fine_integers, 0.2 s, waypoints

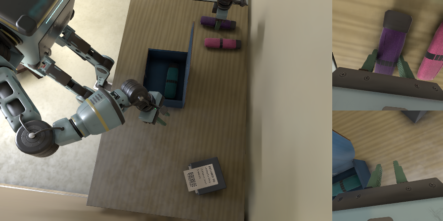R 632 -162 107, 50 3 -86, 8 -100 1, 30. L 662 427 18, -1 1 -100, 21 -98 -2, 49. Base. Camera 742 -395 986, -13 29 -95, 91 40 0
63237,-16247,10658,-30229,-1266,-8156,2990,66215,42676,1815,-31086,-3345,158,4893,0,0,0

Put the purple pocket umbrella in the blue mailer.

63222,-16250,10673,-30227,-1266,-8160,2990,66304,42591,4616,-31099,-3330,149,4193,14,1,-2
